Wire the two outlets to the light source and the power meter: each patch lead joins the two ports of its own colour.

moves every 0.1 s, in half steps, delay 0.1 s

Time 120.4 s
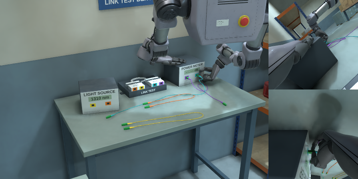C524 R592687718402515511512597479000t513536608i521554610m505545562r488543555l472540551e638634637 L552680722540591511411541480029t556396574i530357597m505347602r480355598l456378585e525617642

Li496516514m499519517r501505506
Ri498479484 Li496516514m499519517r501504504
R492496505t506521487 Li496516514m499519516r501503503
R492494507t506522487 Li496515514m499518516r501505505
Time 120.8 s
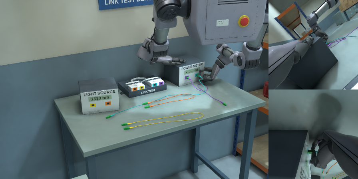C524 R592687718402515511512597479000t513536608i521553611m505545562r488543555l472540551e638634637 L552680722540591511411542480029t556396574i530358598m505347603r480356599l456378585e525617642

R489492509 Li496515513m499518516r500501500
R487490513 Li496515513m499517515r500500499
Li496514513m499517515r500500499
Li496514513m499517515r500500499
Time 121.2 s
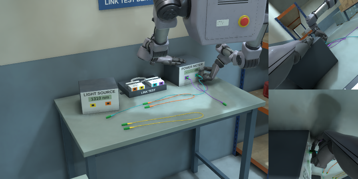C524 R592687720402515511513597479000t512538608i521555611m505545562r488543555l472540551e638634638 L552680722540591511411542480029t556396574i530358598m505347603r480356599l456378585e525617642

Li496514513m499517515r500500499
Li496514513m499517515r500501498
Rt507521486i498476480 Li496514513m499517515
R494496502502500500500t508525483i498473476 Li496514513m499517515r501503500
R500500494500500500500t507522486i498476480 Li496515513m499518516r500499497
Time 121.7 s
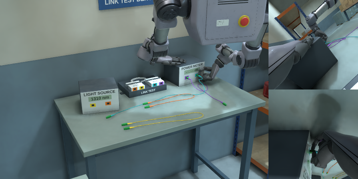C524 R592687720402515511513597479000t512538608i521555611m505545562r488543555l472540551e638634638 L552680722540591511411541479029t556396574i530357597m505346602r480356596l456378585e525617642

Rt503510495i499489493 Li496515513m499518516r500500501
R500498494t500500499i500500499 Li496515514m499518516
Rt500499500i500501500 Li496515514m499518516r500499501
R500498494i500501500 Li496515514m499518516r500500502
